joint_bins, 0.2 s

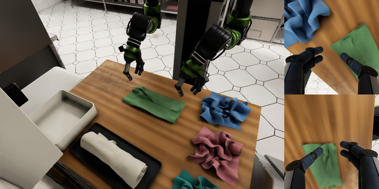R joints -19 -10 127 -18 -77 -155, 446 -132 76, 7 0 -100, -99 14 -7, 39, tips 0 -29 146, 12 28 147, -12 28 147. L joints -7 -9 127 22 -80 147, 446 137 76, 7 0 -100, 74 -67 5, 39, tips 0 29 146, 12 -28 147, -12 -28 147. Torso joints 686. Base. Camera 960 251 600, -57 -39 -72, -50 87 -7

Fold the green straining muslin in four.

129 134 123 130 126 125 79 128 128 128 128 128 128 128 128 128 126 133 123 123 129 136 79 128 128 128 128 128 128 128 128 128 128 128 128 128
